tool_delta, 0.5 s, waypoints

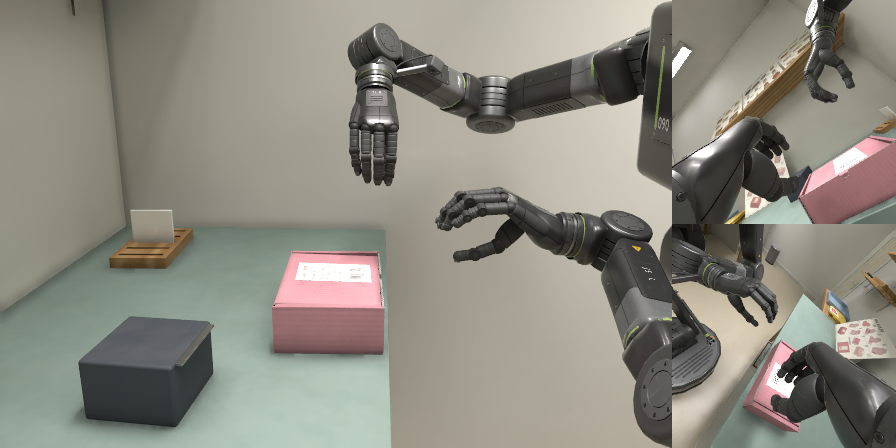R 77 193 960, 0 100 0, -3 0 -100, 26, tips 15 27 124, 21 67 125, 4 67 125, -12 68 121, -27 70 109. L 164 251 801, -89 45 0, 45 89 -3, 40, tips 15 -19 125, 21 -75 125, 4 -74 126, -13 -75 122, -27 -77 109. Base. Camera 1200, 0 28 96, 100 1 0

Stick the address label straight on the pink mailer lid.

done
